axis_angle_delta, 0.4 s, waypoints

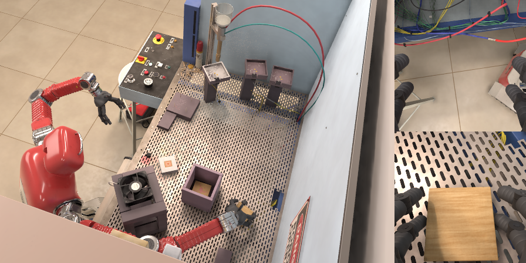R 814 -460 36, 63 28 -72, 40 -92 0, 83, tips 19 -49 147, 18 49 147, -18 49 147, -18 -49 147. L 469 340 -6, 35 -50 -79, -82 -57 0, 115, tips 18 65 147, 18 -65 147, -18 -65 147, -18 65 146. Camera 236 -958 1699, 29 49 -82, 90 -44 5

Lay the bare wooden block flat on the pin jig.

right position: 0.0 0.0 0.0; rotation: 0.06 0.94 -0.34 0.2; gripper: 7.2; thumb: 0.0 0.4 0.0; index: 0.0 -0.6 0.0; middle: 0.0 -0.2 0.0; ring: 0.0 0.1 0.0
left position: 0.0 0.0 0.0; thumb: 0.0 0.0 0.0; index: 0.0 0.0 0.0; middle: 0.0 0.0 0.0; ring: 0.0 0.0 0.0
